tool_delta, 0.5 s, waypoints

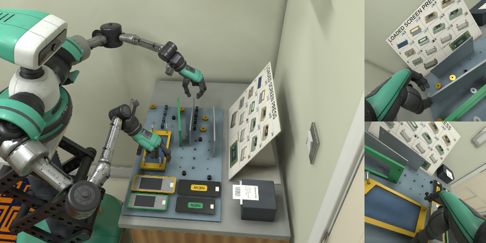R -130 1009 968, -1 100 -1, 97 1 -25, 96, tips 15 -12 123, 24 102 126, 7 105 125, -10 41 65, -21 39 58. L 28 944 1258, -1 100 0, -100 -1 10, 22, tips 15 -29 124, 23 -66 125, 6 -66 125, -10 -41 66, -21 -40 59. Base. Camera 1080, -1 66 75, 100 2 0

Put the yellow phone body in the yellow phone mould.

R487501450500500517472t500521501i500487500m500483500r500500501l500500501 L500500500500500499501t500500500i500500500m500500500r500500500l500500500 B500500500
